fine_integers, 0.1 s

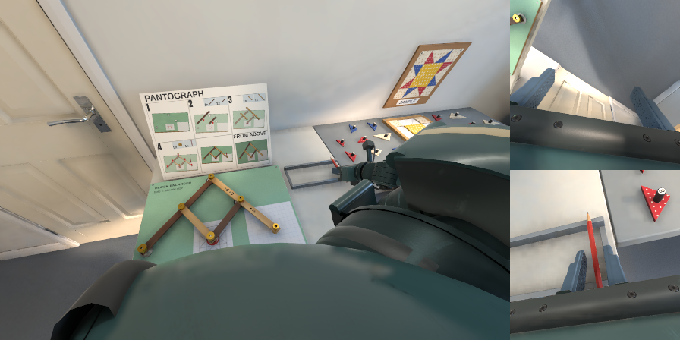R 276 -560 23, 65 -28 -71, -40 -92 0, 26. L 415 379 330, 0 0 -100, 0 100 0, 110. Base. Head -35 49. Camera 94 -44 530, 54 -37 -75, -57 -82 0
27571,-56005,2300,27126,-5628,11172,2556,41504,37882,32958,-22,31382,33,11000,0,0,0,-6044,8510

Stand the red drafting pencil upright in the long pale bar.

27572,-56005,2301,27131,-5631,11156,0,41501,37885,32949,-21,31383,35,11000,-15,14,1,-6043,8507
